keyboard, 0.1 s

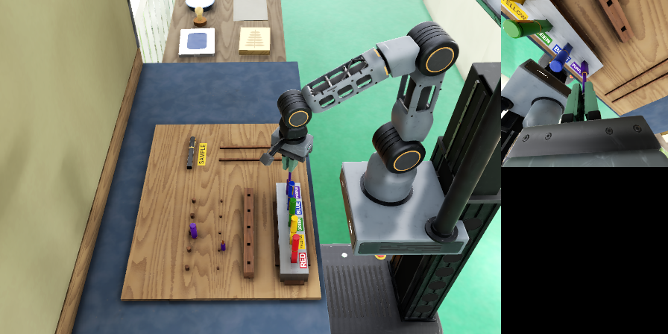R 97 915 866, 0 100 0, -85 0 52, 6. Base. Camera 1088, -1 73 68, 100 1 0

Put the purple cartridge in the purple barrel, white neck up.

> f10 x1
